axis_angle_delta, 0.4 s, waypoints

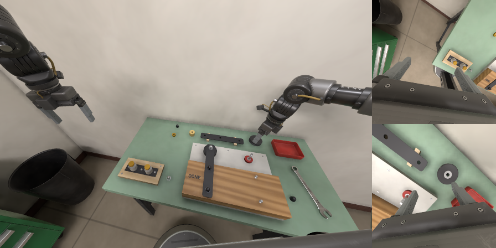R 524 -427 951, 6 6 -100, 57 -82 -1, 84. L 505 382 1145, 0 0 -100, 0 -100 0, 110. Base. Camera 132 -7 1455, 71 -5 -70, -7 -100 0

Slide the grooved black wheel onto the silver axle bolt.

right position: 3.9 -3.3 -1.6; rotation: -0.68 0.72 -0.13 4.5
left position: 0.0 0.0 0.0
base: 0.0 0.0 0.0
